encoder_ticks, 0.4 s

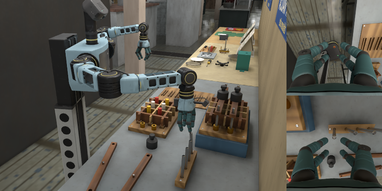R joints 94 54 -92 78 -94 89 -50, 563 -356 148, 8 -7 -99, -28 -96 5, 29, tips 19 -22 131, 19 23 131, -19 23 131, -19 -23 131. L joints 79 117 -65 120 -78 101 -16, 272 498 217, 0 0 -100, 94 -35 0, 28, tips 18 22 131, 19 -22 131, -19 -22 131, -19 21 131. Torso joints 683. Base. Camera 488 -1312 693, -11 91 -39, 99 12 0
3118,2659,1006,2937,980,3065,1482,29,19,-22,131,19,23,131,-19,23,131,-19,-23,131,2947,3384,1311,3408,1159,3194,1866,28,18,22,131,19,-22,131,-19,-22,131,-19,21,131,683,0,0,2048

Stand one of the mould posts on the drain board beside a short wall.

3112,2659,1005,2937,978,3059,1483,28,19,-22,131,19,22,131,-19,22,131,-19,-22,131,2947,3384,1311,3408,1159,3194,1866,28,18,23,131,19,-22,131,-19,-22,131,-19,22,131,683,0,0,2048
